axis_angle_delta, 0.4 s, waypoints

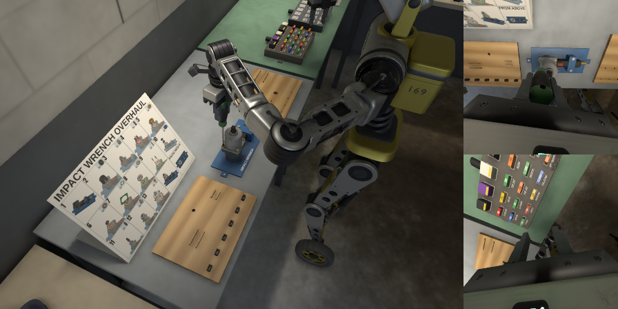R 329 -430 190, 0 0 -100, -77 -64 0, 46. L 436 318 245, 1 0 -100, -20 -98 0, 32. Base. Camera 126 927 911, 26 -56 -79, -91 -42 0

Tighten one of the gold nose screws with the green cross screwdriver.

right position: 0.0 0.0 0.0
left position: 0.1 0.0 0.3; rotation: 0.00 0.00 1.00 21.1; gripper: 0.0
base: 0.0 0.0 0.0
